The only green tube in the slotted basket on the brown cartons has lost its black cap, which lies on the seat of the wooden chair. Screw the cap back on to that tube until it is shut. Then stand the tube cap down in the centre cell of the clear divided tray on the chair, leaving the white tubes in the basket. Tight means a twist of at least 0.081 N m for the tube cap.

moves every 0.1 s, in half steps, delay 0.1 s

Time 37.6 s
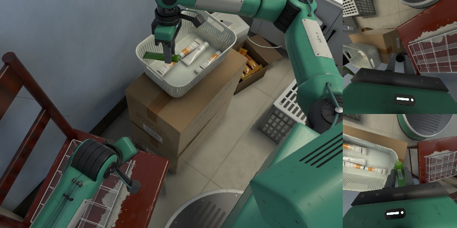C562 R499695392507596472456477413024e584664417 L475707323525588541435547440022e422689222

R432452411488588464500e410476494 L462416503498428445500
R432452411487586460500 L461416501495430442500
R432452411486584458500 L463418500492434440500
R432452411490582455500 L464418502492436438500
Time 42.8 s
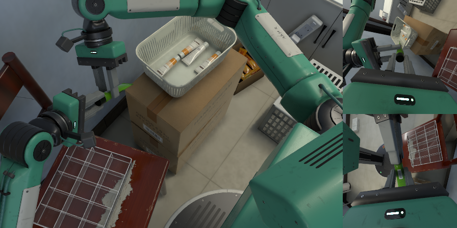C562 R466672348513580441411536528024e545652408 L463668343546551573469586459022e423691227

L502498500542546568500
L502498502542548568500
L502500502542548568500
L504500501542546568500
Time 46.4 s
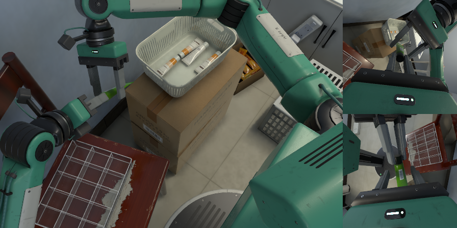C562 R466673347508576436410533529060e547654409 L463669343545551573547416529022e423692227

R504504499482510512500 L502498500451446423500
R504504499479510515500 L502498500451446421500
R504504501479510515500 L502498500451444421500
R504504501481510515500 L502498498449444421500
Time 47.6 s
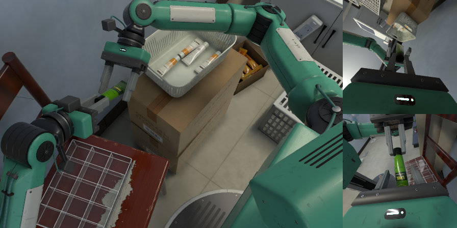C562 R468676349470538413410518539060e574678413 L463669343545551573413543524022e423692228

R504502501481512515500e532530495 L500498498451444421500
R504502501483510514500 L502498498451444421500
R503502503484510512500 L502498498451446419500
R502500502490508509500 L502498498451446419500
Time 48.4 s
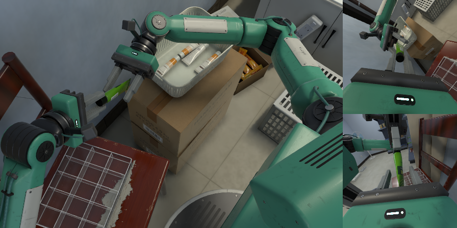C562 R468676350457518412412514546052e583686411 L463669343545551573515576437022e423693228

L502498498490488484500
hold
R500498500
R500498500500500500492
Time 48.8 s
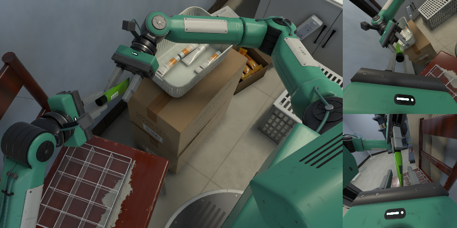C562 R468677350457518412412514546044e583686411 L463669343545551573524572435022e423693228

hold
R502498498500500500492
hold
R502498498500500500492
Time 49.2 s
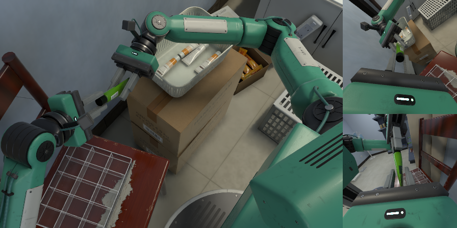C562 R468677350457518412412514545028e583686411 L463669343545551573524572435022e423693228

hold
R500498498502500500492
hold
hold
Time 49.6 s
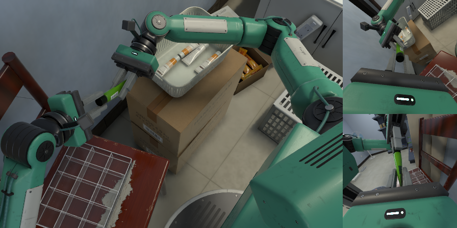C562 R468676350457519412412514546017e582686411 L463669343545551573524572435022e423693228

hold
R502498498500500500493
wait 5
R499498496
hold
hold
hold
L502498500503504505500
L502500502513514520500
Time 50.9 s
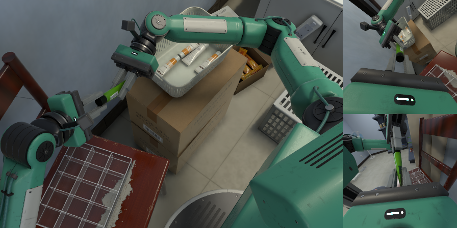C562 R468676350457519412412514545016e582686411 L463669343545551573522573435022e423693228

L502500502525526537500
L502498500535538554500
R501498496 L502498500541546564500
L502498502545548570500
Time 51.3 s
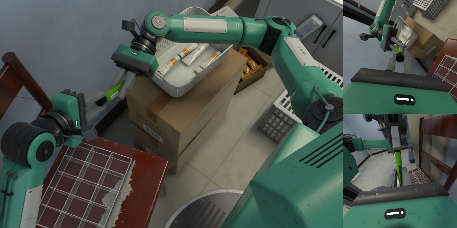C562 R468677350457519412412514545016e582686411 L463668343546551573485585450022e423693228

L502500502545548570500
L502498500543548570500
L502498500542546568500
L502500502544546568500
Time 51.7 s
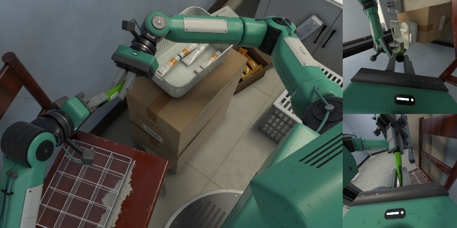C562 R468677350457519412412514546016e582686411 L463668343546551573431572492022e423692228

L502500502545548570500
L502498500543548570500
L502498500542546568500
L502500500544546568500
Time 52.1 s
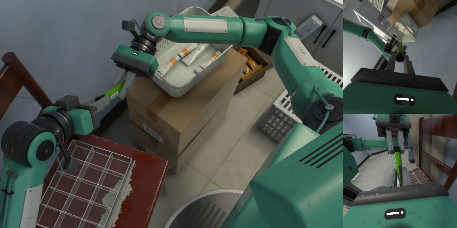C562 R468677350457519412412514546016e582686411 L464668343546551573411524539022e423692228

L502500500545546570500
L502500500543548570500
L502500500543548570500
L502502500545546570500
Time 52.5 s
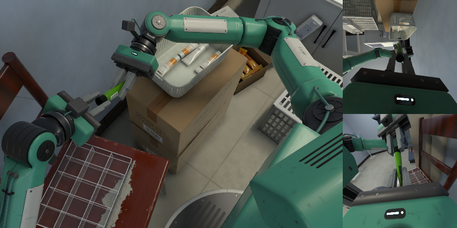C562 R468677350457519412412514546016e582686411 L464668343546551573434465566022e423692228

L502502500545546570500
L500500500544546568500
L500500500542544566500
L500500500539542561500
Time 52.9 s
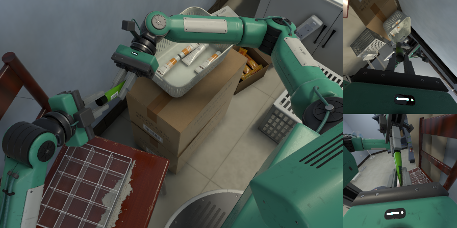C562 R468677350457519412412514546016e582686411 L464669343546551573487423562022e423692228

L502500500535536554500
L502500502532532548500
L500500500526528541500
L500500500522524534500
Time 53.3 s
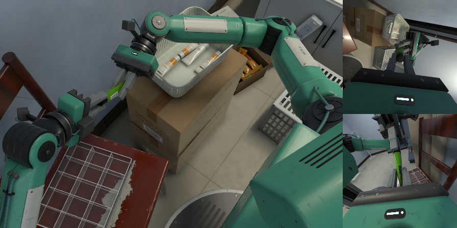C562 R468677350457519412412514546016e583686411 L464669343546551573534414539022e423692228

R501498496 L502500500519518528500
L502500502516516527500
L502500500516516525500
L502500500516516523500
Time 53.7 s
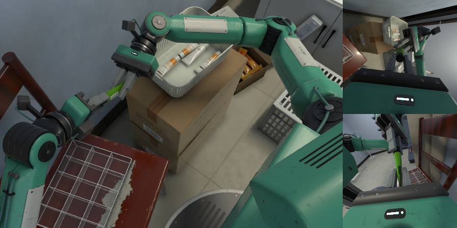C562 R468677350457519412412514546017e583686411 L464669343545551573556420521022e423692228

L502500500512514518500
L502500500507510513500
L502502500504506509500
L502502500504504507500
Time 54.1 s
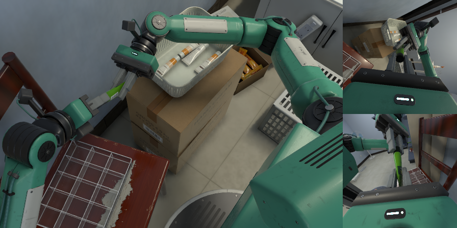C562 R468677350457519412412514546016e583686411 L464669343545551573567426510022e423692228

L502500500506506507500
L502500500506506509500
L502500500507510515500
L502500500511514520500
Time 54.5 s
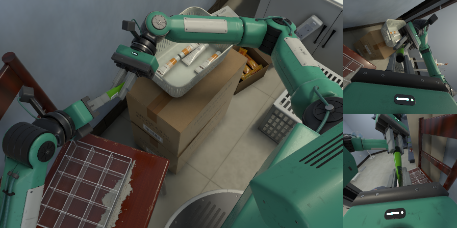C562 R468677350457519412412514546016e583686411 L464669343545551573571430504022e423692228

L502502502514516524500
L502502500516516525500
L502500500516516525500
L500500500514516524500
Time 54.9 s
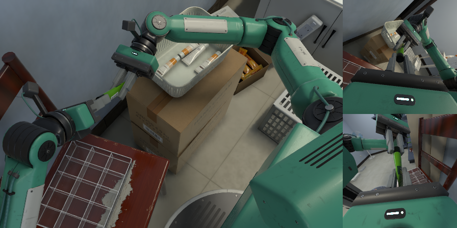C562 R468677350457519412412514546017e583686411 L464669343545551573582444488022e423692227

L500500500510512516500
R502498498500500500500 L502498498500500500500
hold
hold
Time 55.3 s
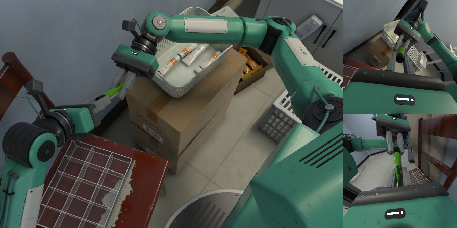C562 R468677350456519412412513547017e583686411 L464669343546551573584449482022e423692228

hold
hold
L500498498500500500534
hold
hold
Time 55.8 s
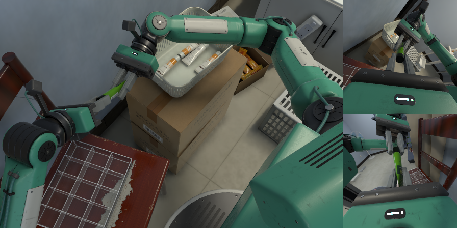C562 R468677350456519412412514546016e583686411 L464669343546551573584449483044e423692228

hold
hold
L495492489
L488480476
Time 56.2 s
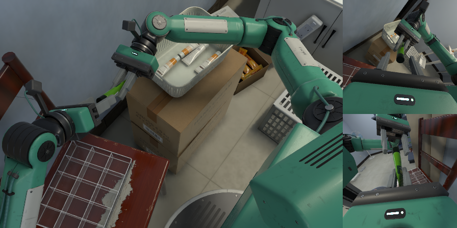C562 R468677350456519412412514546016e583686411 L463668341546551573584449483055e423692227

L476456456
L464430441
R494506491508502506500 L463412439
R488516482518502514500 L469404448
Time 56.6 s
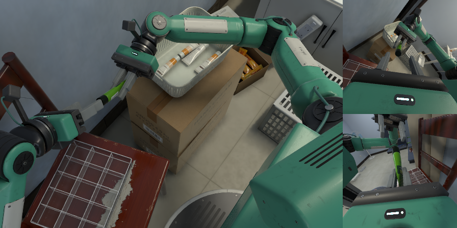C562 R468677350456520413412511547016e583686411 L457655331545551573585449483055e420685220

R479530470535502527500 L482420465
R468542460553504541500 L492444481
R461550454567502550500 L496470493
R461552454575500548500 L500488498
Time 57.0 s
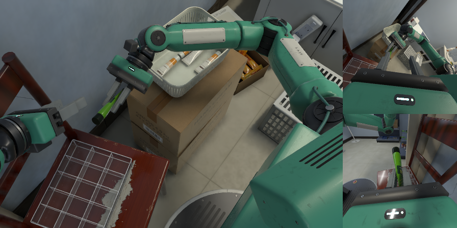C562 R461686342446535423416469545016e578686411 L454643326545551573584449483055e417678220

R461552454578494546500
R463550453581490541500e440472499
R463550455582486536500e431474495 L502500498
R463550455585484532500e419482486
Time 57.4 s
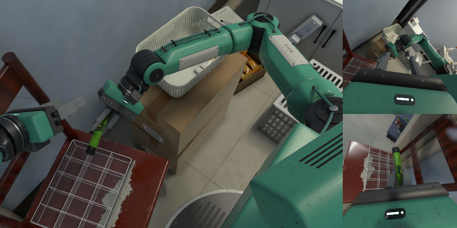C562 R453698331436555447432427507016e566681410 L454642326545551573584449483055e418678220

R461552458586480525500e406486476
R463548457585478521500e401484470
R463548457586474515500e393474461
R465546457586472507500
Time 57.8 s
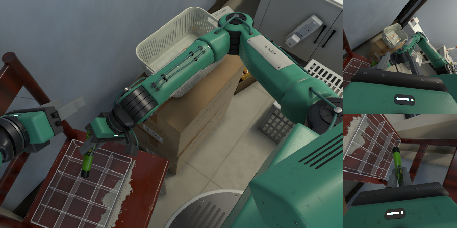C562 R444711320432570479451435442016e545677404 L454642326545551573584449483055e417678220

R468550458586470501500
R471554462585470495500e383454428
R476562467576472491500e397460425
R479570472565474489500e412476422
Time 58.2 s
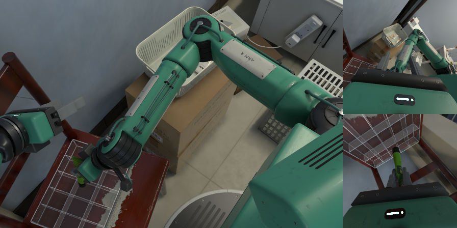C562 R438722313435576507465478409016e520668389 L453643326546551573584449483055e417678220

R487564480545482490500
R496548491519492494500
R501528496504498499500
hold
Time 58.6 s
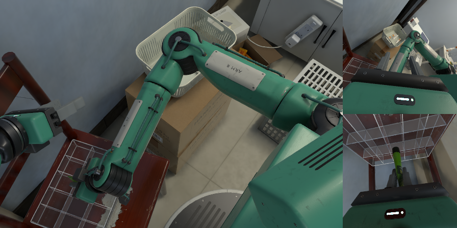C562 R436733311437576517472499404016e513669381 L453643326546551573584449483055e418678220

hold
hold
hold
R502498502
R503496503
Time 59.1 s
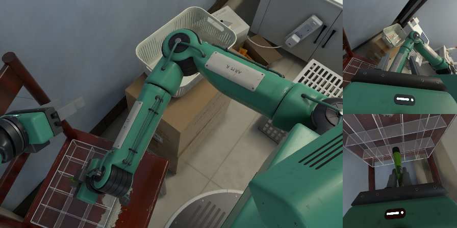C562 R436733310437576517472499404016e513669381 L453643326545551573584449483055e418678220

hold
hold
hold
R497506503498500498500
R495518503496498499500
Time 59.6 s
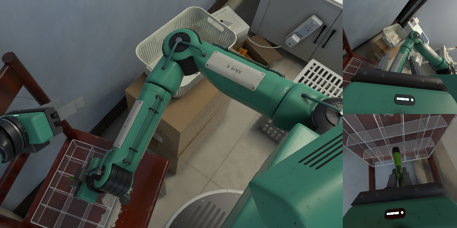C562 R436733311437576517472499404016e513670381 L453642326546551573584449483055e418678220

R497536503496498499500
R498548502496500499500e506526499
R500546502e503524495
R502536500e503520497
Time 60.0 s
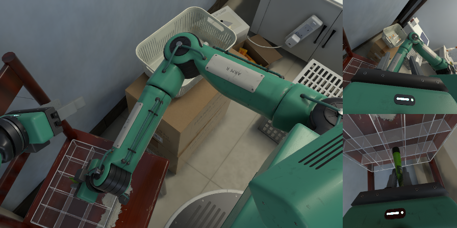C562 R434742311438577514473496404016e514675380 L453643326545551573584449483055e418678220

R502524500
R502512500
hold
hold
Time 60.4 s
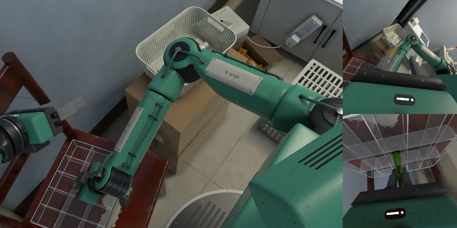C562 R434747311438577514473496404016e514677380 L453642326545551573584449483055e417678220

hold
R502500502
R502506502
R502510500
R500508500
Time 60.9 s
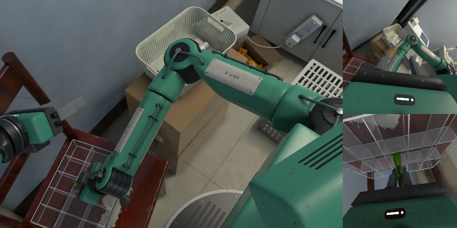C562 R434748311438577514473496404016e515678380 L453642326546551573584449483055e417678220

R500506500
R502506500
R502506500
R502498502
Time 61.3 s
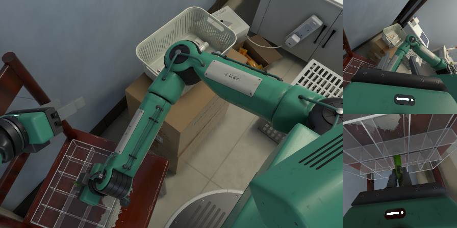C562 R434749311437577514473496404016e515679379 L454642326545551573584449483055e417678220

hold
hold
hold
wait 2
R502498500500500500522
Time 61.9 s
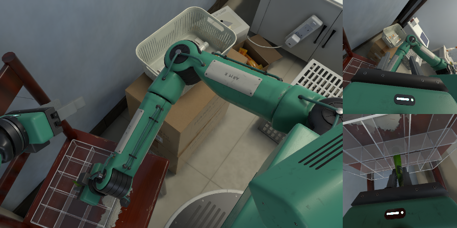C562 R434749312438577514473496404016e515679380 L453642326545551573584449483055e417678220

hold
hold
hold
R506490499
